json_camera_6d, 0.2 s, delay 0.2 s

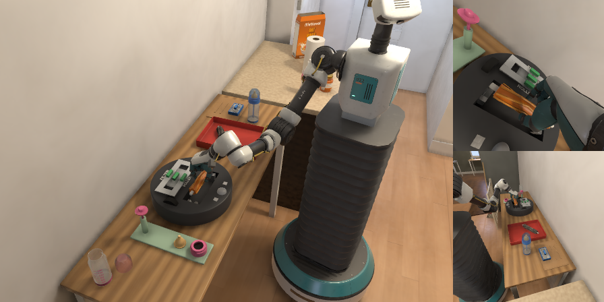R -99 104 1481, -1 78 63, -93 -25 28, 17, tips 16 25 124, 16 69 125, 6 45 63, -10 43 56, -22 42 51. Base. Camera 1126, 1 -78 -62
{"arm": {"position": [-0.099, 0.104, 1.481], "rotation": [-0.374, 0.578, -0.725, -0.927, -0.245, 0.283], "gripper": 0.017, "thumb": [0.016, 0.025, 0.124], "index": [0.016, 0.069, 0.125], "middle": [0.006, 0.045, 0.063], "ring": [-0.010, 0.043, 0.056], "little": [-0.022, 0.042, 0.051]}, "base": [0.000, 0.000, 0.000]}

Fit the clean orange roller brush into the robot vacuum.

{"arm": {"position": [-0.099, 0.110, 1.485], "rotation": [-0.372, 0.576, -0.728, -0.928, -0.248, 0.278], "gripper": 0.002, "thumb": [0.019, 0.039, 0.121], "index": [0.017, 0.056, 0.122], "middle": [0.006, 0.044, 0.063], "ring": [-0.010, 0.043, 0.056], "little": [-0.022, 0.042, 0.051]}, "base": [0.000, 0.000, 0.000]}
